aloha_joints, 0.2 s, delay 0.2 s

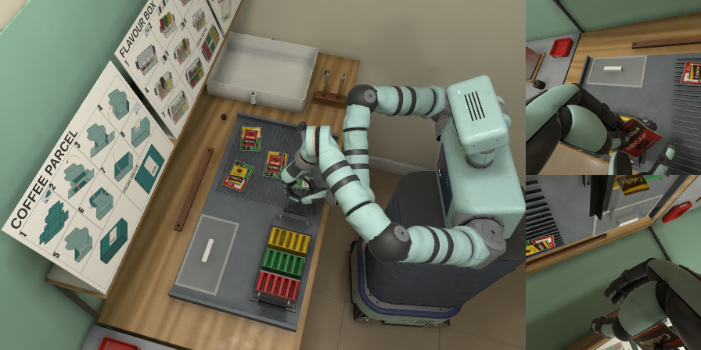R joints 121 19 -99 96 78 -125 54, 580 22 223, 69 -73 3, 67 62 -40, 29, tips 12 17 105, 18 58 106, 4 59 105. L joints 124 46 -82 79 133 -113 137, 585 58 292, -20 -31 -93, -75 -57 35, 0, tips 13 -32 104, 18 -43 106, 4 -44 105. Torso joints 154. Base. Camera 655 699 1343, 1 -52 -85, -100 -7 2
[2.170, 0.805, -1.433, 1.385, 2.325, -1.967, 2.393, 0.00, 0.013, -0.032, 0.104, 0.018, -0.043, 0.106, 0.004, -0.044, 0.105, 2.106, 0.330, -1.724, 1.676, 1.365, -2.190, 0.941, 0.36, 0.012, 0.017, 0.105, 0.018, 0.058, 0.106, 0.004, 0.059, 0.105, 0.154, 0.000, 0.000, 0.000]

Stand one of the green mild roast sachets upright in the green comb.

[2.095, 0.971, -1.322, 1.447, 2.217, -1.930, 2.096, 0.00, 0.014, -0.039, 0.102, 0.017, -0.037, 0.104, 0.004, -0.043, 0.105, 2.006, 0.529, -1.600, 1.848, 1.385, -1.942, 0.871, 0.69, 0.012, 0.005, 0.105, 0.018, 0.074, 0.106, 0.004, 0.073, 0.105, 0.154, 0.000, 0.000, 0.000]
